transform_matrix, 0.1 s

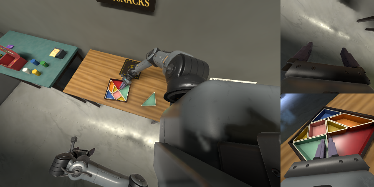R 413 -448 858, 55 60 -58, 67 -73 -12, 13. L 514 113 1049, 7 -6 -100, -100 -6 -6, 94. Base. Head -83 69. Camera 167 -56 1763, 4 -36 -93, -99 -12 0
right matrix: 0.491 0.672 0.554 0.413 0.323 -0.732 0.601 -0.448 0.809 -0.116 -0.576 0.858; gripper: 0.013
left matrix: 0.051 -0.996 0.068 0.514 -0.996 -0.055 -0.063 0.113 0.066 -0.065 -0.996 1.049; gripper: 0.094
base: 0.000 0.000 0.000
head: -1.454 1.200

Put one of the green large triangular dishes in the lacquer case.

right matrix: 0.493 0.672 0.553 0.413 0.323 -0.732 0.600 -0.448 0.808 -0.117 -0.577 0.858; gripper: 0.016
